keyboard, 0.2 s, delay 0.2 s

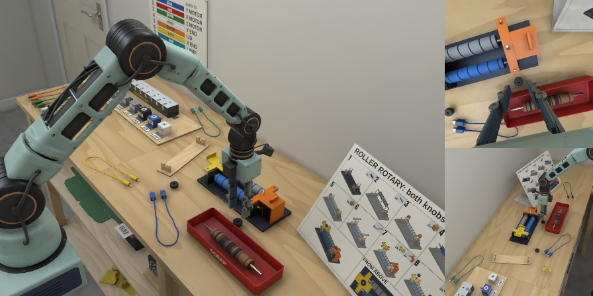R 64 812 915, 1 100 0, 65 0 -76, 42. Base. Camera 888, 1 56 83, 100 -2 0

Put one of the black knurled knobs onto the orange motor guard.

> f2
